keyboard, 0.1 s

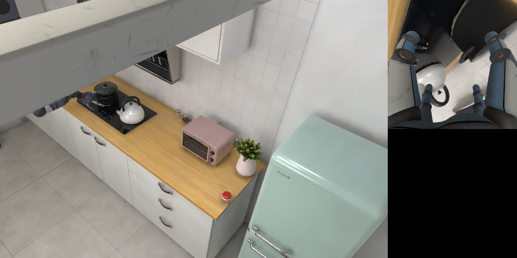R -729 1545 2065, 53 64 56, 48 -77 42, 150, tips 0 -86 146, 85 0 147, 0 87 146, -85 0 146. Base. Camera 1680, 4 66 75, 100 -6 0

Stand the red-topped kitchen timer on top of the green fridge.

> a1 r8 s20 i6 e7 j3
